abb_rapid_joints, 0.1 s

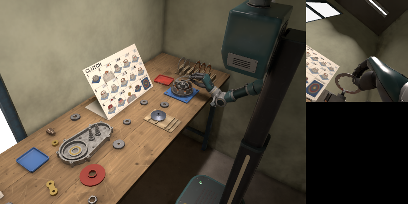R joints -25 16 -5 73 14 74 3, 363 -241 125, 99 6 -11, 11 1 99, 0, tips 16 40 124, 24 53 125, 7 52 125, -10 43 56, -22 42 51. Torso joints 900. Base. Camera -135 881 861, 45 -65 -61, -81 -58 2
MoveAbsJ [-25.2,16.5,-4.9,72.8,13.6,73.9,2.7], vmax, fine, tool0;
g_MoveTo 0.0;
Set_thumb [15.6,40.2,123.7];
Set_index [23.5,52.9,125.2];
Set_middle [6.7,51.6,124.9];
Set_ring [-10.0,43.2,55.9];
Set_little [-22.1,41.9,50.7];
Set_torso [899.7];
Set_base [0.0,0.0,0.0];

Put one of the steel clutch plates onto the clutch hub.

MoveAbsJ [-25.1,16.4,-5.0,72.5,13.6,74.0,2.7], vmax, fine, tool0;
Set_thumb [16.4,52.6,119.2];
Set_index [22.2,47.5,122.4];
Set_middle [5.2,45.2,121.7];
Set_ring [-10.1,43.4,55.9];
Set_little [-21.3,41.1,51.3];
